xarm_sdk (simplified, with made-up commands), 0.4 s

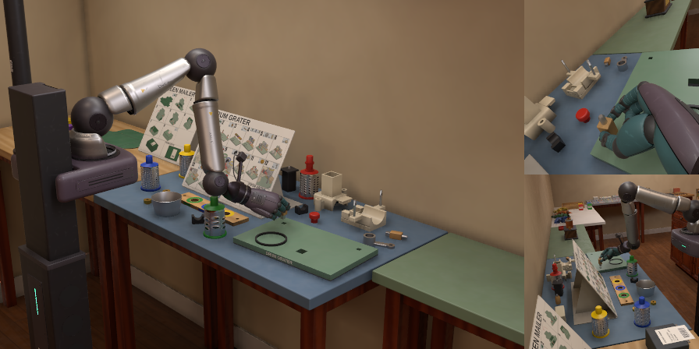R 517 -293 957, 80 16 -57, 20 -98 0, 7, tips 16 31 124, 15 62 125, 7 45 63, -10 43 56, -22 41 52. Base. Camera -938 -1719 1759, 66 68 -32, 72 -69 0
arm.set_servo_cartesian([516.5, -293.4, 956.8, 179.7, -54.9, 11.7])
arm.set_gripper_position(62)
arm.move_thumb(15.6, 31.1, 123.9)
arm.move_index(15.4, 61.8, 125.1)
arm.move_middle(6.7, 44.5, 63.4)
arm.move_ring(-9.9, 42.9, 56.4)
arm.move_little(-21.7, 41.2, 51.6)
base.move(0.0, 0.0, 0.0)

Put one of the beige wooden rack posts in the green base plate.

arm.set_servo_cartesian([516.0, -294.5, 952.0, 180.0, -55.0, 11.0])
arm.set_gripper_position(0)
arm.move_thumb(15.7, 35.8, 123.1)
arm.move_index(16.5, 56.0, 123.5)
arm.move_middle(6.6, 44.7, 63.9)
arm.move_ring(-9.9, 42.9, 57.4)
arm.move_little(-21.3, 41.2, 51.7)
base.move(0.1, 0.0, 0.0)
